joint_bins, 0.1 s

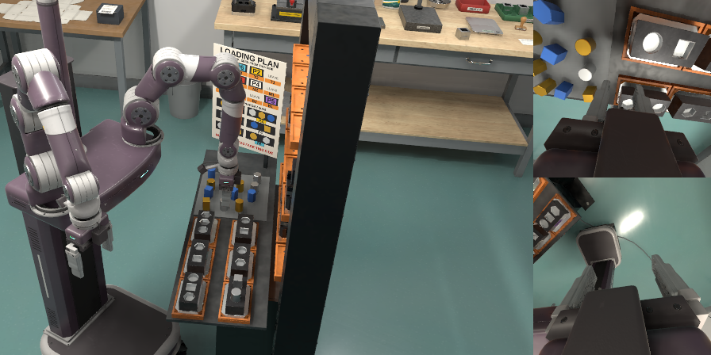R joints 26 -12 30 125 1 37 -26, 274 -290 360, 0 1 -100, -1 -100 -1, 94. L joints 37 33 49 101 -10 -3 -2, 280 350 107, 1 -1 -100, 42 -91 1, 40. Torso joints 737. Base. Camera 1049 -1012 1399, -33 72 -60, 88 47 7

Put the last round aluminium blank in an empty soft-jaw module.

128 128 128 128 128 128 128 255 143 134 127 122 119 128 122 109 128 128 128 128
